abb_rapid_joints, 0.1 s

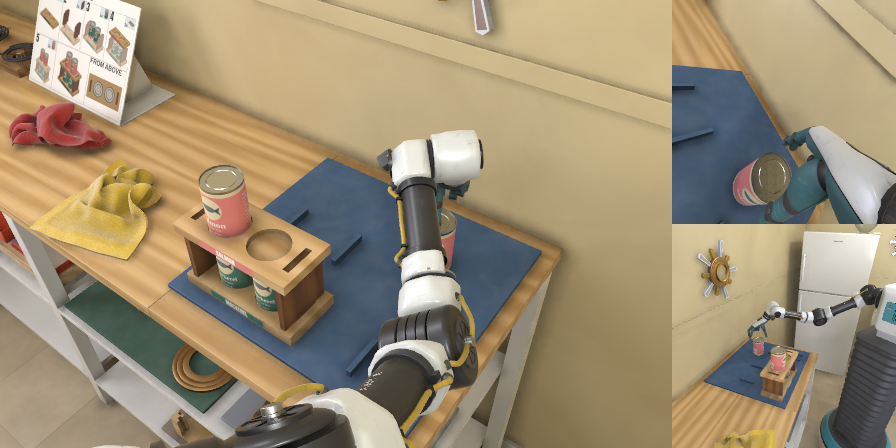R joints 40 39 61 24 -69 9, 556 -597 149, 0 0 -100, 89 -46 0, 95, tips 15 -8 124, 24 102 126, 6 102 125, -10 41 66, -22 39 60. Torso joints 432. Base. Camera -184 -160 894, 70 -23 -68, -34 -94 -3
MoveAbsJ [39.8,39.1,60.8,24.3,-68.8,9.2], vmax, fine, tool0;
g_MoveTo 95.4;
Set_thumb [15.2,-8.3,124.2];
Set_index [24.1,102.2,125.5];
Set_middle [6.1,102.0,125.1];
Set_ring [-10.3,40.6,66.3];
Set_little [-21.8,38.7,59.8];
Set_torso [432.0];
Set_base [0.0,0.0,0.0];

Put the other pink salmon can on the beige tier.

MoveAbsJ [39.8,39.0,60.6,24.1,-68.5,9.3], vmax, fine, tool0;
g_MoveTo 95.1;
Set_thumb [15.3,-8.6,124.2];
Set_index [24.1,102.2,125.6];
Set_middle [6.1,102.2,125.1];
Set_ring [-10.3,40.6,65.7];
Set_little [-21.5,38.6,59.8];
Set_base [0.2,0.0,0.0];
